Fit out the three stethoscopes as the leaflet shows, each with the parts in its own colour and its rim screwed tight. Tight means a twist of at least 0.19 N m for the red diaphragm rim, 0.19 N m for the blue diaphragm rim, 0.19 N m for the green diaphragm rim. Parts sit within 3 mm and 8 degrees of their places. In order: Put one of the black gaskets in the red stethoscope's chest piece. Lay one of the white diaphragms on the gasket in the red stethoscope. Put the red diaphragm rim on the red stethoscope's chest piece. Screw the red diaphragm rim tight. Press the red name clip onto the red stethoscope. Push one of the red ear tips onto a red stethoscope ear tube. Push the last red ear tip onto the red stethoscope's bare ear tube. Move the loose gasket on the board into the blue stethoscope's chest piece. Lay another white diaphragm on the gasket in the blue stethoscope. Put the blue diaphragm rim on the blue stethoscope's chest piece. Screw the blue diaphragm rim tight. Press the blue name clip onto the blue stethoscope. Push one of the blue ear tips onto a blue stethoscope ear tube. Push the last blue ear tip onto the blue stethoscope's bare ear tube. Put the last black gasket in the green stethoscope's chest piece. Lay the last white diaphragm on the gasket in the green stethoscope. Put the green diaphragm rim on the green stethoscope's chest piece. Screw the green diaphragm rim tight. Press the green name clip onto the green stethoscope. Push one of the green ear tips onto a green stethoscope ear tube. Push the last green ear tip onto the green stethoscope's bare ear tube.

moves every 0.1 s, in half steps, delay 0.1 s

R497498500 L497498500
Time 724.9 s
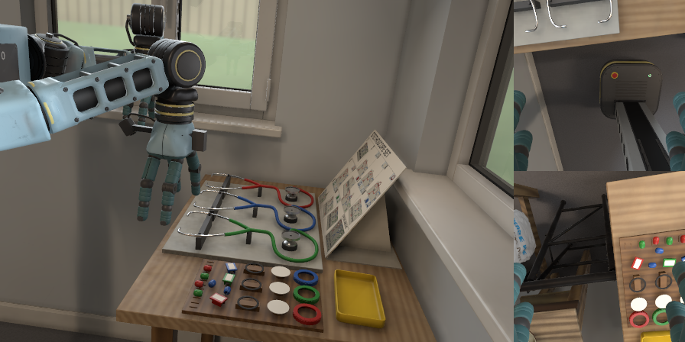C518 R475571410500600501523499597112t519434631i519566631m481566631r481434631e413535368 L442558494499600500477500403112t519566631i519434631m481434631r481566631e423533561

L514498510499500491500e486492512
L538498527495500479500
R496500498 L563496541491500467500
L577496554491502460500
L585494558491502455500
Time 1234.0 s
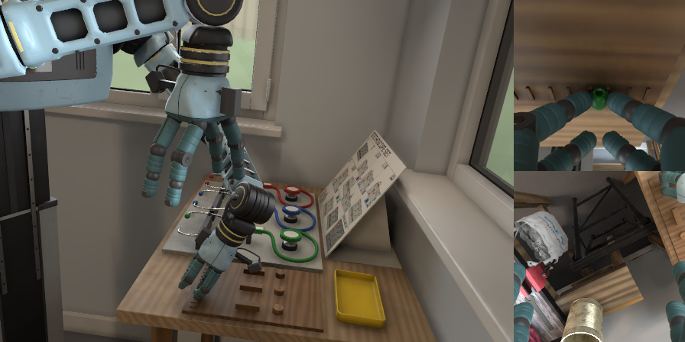C518 R488548376500600501556499583112t519434631i519566631m481566631r481434631e416513358 L480628435453588503490499400010t518513631i519487630m481490630r481510630e479555501

L497494500t500497499r500499500
L497490500m500501500
L497486500
L497482500
L498482501
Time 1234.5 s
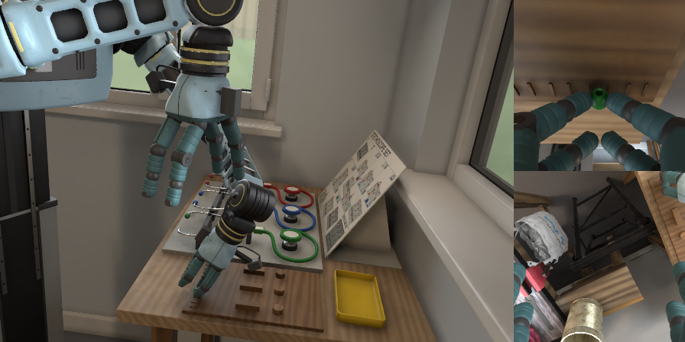C518 R488548376500600501556499583112t519434631i519566631m481566631r481434631e416513358 L480626434453588504490499400010t518512630i519487630m481492629r481509630e479555501

hold
hold
hold
Lt500498500
hold
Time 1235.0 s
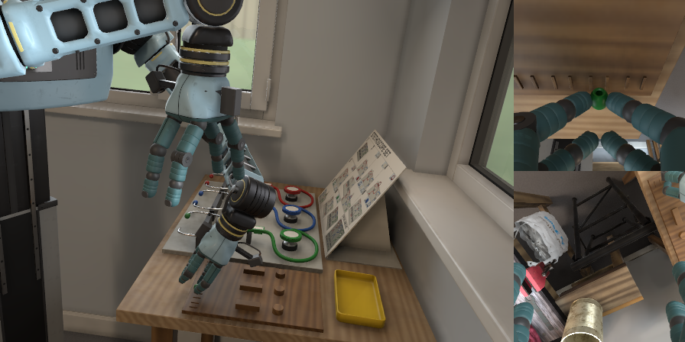C518 R488548376500600501556499583112t519434631i519566631m481566631r481434631e416513358 L480625435453588503490499400010t518512630i519487630m481492629r481509630e480554502

hold
L496480505500506500500t500499499i500502499m500498500r500501500
L494460512500514500500t500499500m500498501r500502501
L490448527500526500500i500501500m500497501
L485446545500534500500i500502500m500499501
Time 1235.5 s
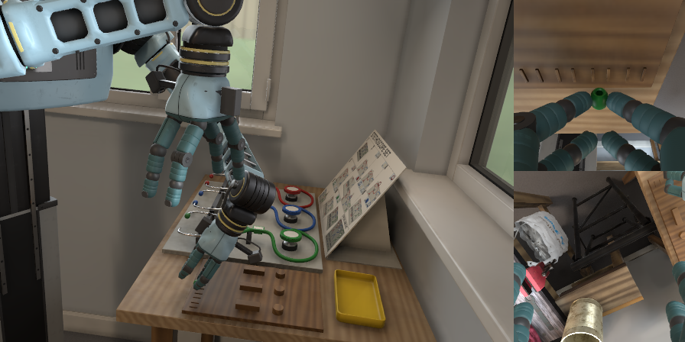C518 R488548376500600501556499583112t519434631i519566631m481566631r481434631e416513358 L480621435453588505486499401010t518513631i519487630m481491630r481510630e480554503

L480454563500542500500
L478464577500548500500
L476474585503550500500
L476478588503552500500
L475480586501552502500i500501499
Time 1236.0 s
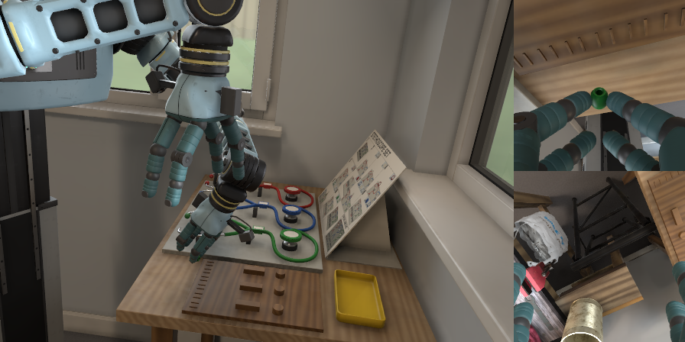C518 R488548376500600501556499583112t519434631i519566631m481566631r481434631e416513358 L477614449457589518459499409010t518513631i519487631m481490630r481511631e483550511

L474480584501552502500m500499500
L473480583501550502500r500501500
L473482583501550502500i500501500
L475486579501550502500
L477492575503550500500
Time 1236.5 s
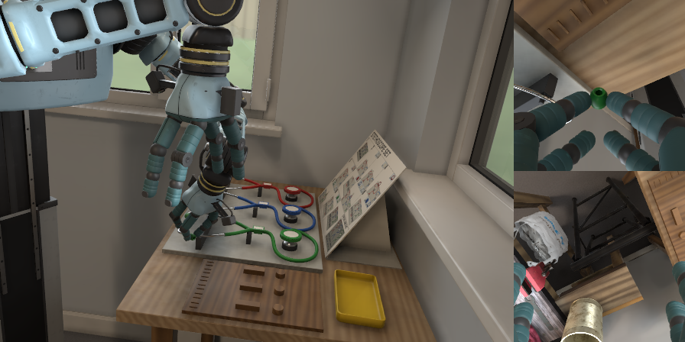C518 R488548376500600501556499583112t519434631i519566631m481566631r481434631e416513358 L472610465466589531431499428011t518513631i519486631m481489630r481512631e484546522

L481496570503550500500
L483500566503550500500
L482502561501550502500
L484502560501550502500
L484504560501550502500
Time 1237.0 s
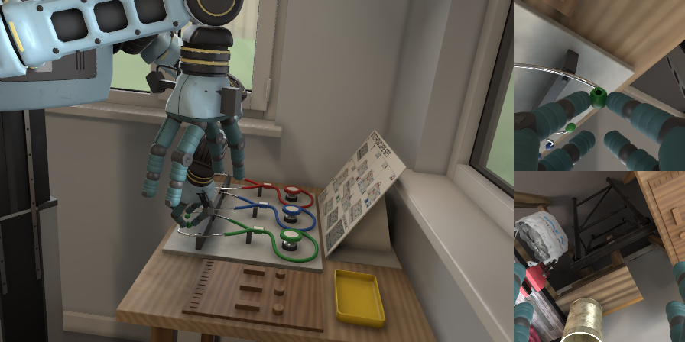C518 R489548376500600501556499583112t519434631i519566631m481566631r481434631e416513358 L470610479478588541410499456011t518513631i519486631m481489630r481512631e484542530

L484502558501550502500
L484502558500550500500
L484504558500550500500
L483510556502550499500
L482518551502548499500
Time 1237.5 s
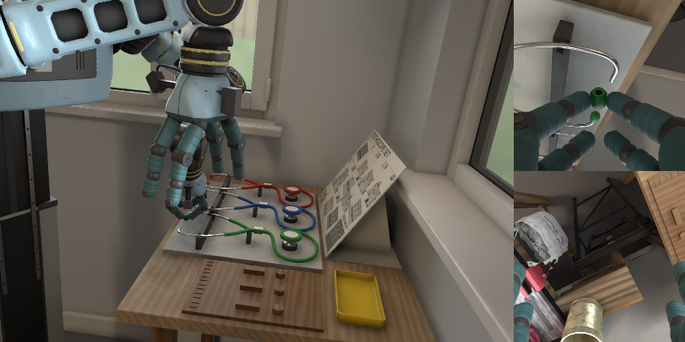C518 R489548376500600501556499583112t519434631i519566631m481566631r481434631e416513358 L468610491493588546401499488011t518513631i519486631m481489630r481512631e482538537

L483528541502538499500
L486534529500526500500
L490528517
hold
hold
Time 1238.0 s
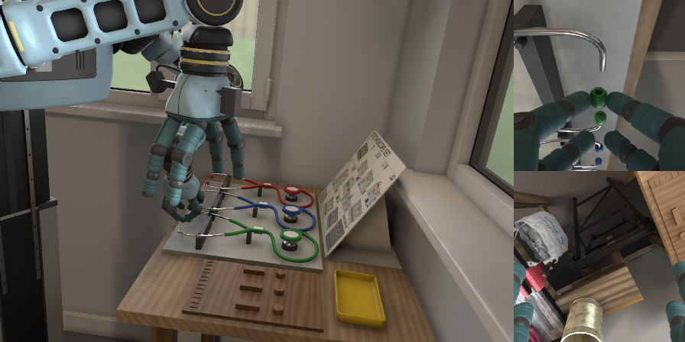C518 R488548376500600501556499583112t519434631i519566631m481566631r481434631e416513358 L466616498503588547400499509011t518513631i519486631m481489630r481512631e480537541

hold
hold
L496504498
L495510496
L495512496
L494512495
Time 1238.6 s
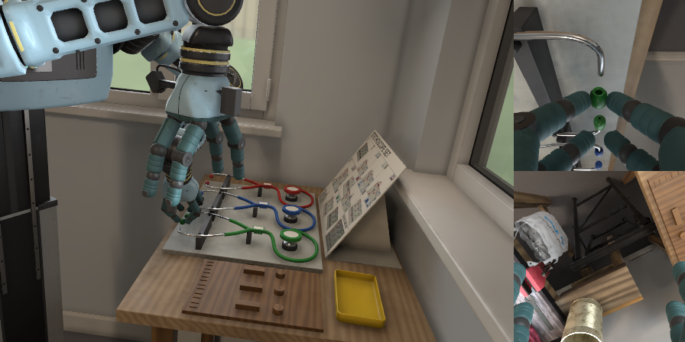C518 R488548376500600501556499583112t519434631i519566631m481566631r481434631e416513358 L465617498503588547400499509011t518513631i519486631m481489630r481512631e480538541

L494510495
L495506493
hold
hold
hold
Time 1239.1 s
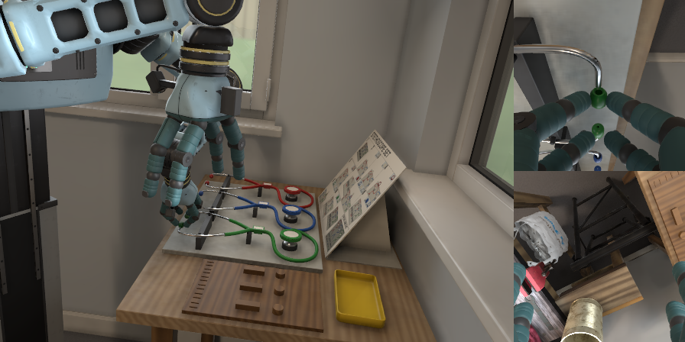C518 R489548376500600501556499583112t519434631i519566631m481566631r481434631e416513358 L465619497503588547400499509011t518513631i519486631m481489630r481512631e480539539

hold
L498500497
L497498495
L497500492
L497500492
hold
L498498497t500500499m500499501
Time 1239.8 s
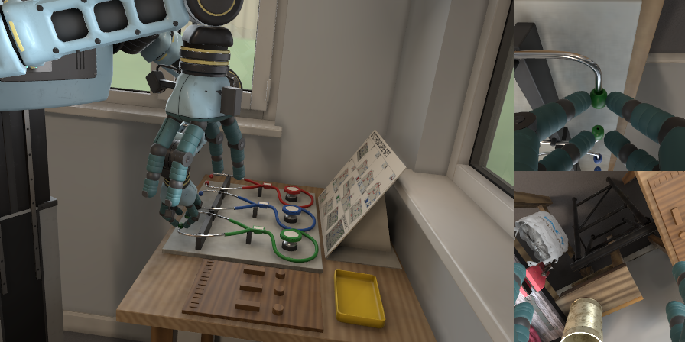C518 R489548376500600501556499583112t519434631i519566631m481566631r481434631e416513358 L465619496503588547400499509010t518512631i519486631m481489630r481512631e480540538

Lt500501500m500498501r500501500
hold
hold
L497500500
hold
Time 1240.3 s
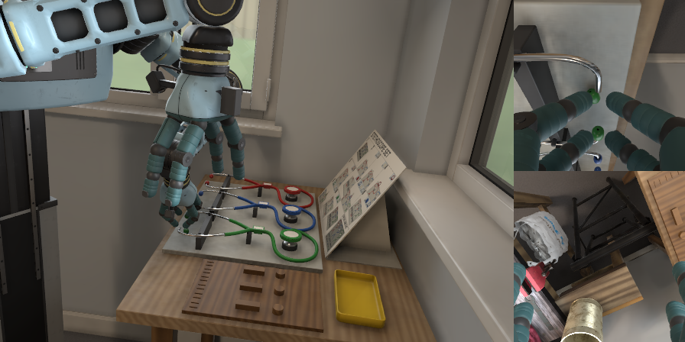C518 R488548376500600501556499583112t519434631i519566631m481566631r481434631e416513358 L465619495503588547400499509010t518513631i519487631m481487631r481513631e480540538

hold
L498496501493498500500t500504500i500496500m500496500r500504500
L500494503483498500500
L501492504471496501500
L501490504461496500500
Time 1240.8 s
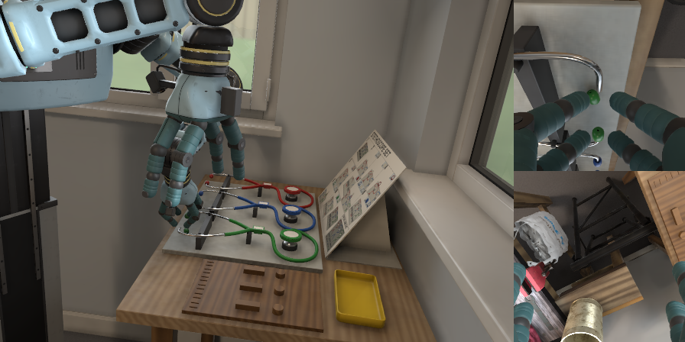C518 R489548376500600501556499583112t519434631i519566631m481566631r481434631e416513358 L465619495503591542400499509016t518516631i519484631m481484631r481516631e480539540

L502488506455494502500
L502488506452494502500
L502488506452494502500
L502488506451494503500
L503490505451494503500
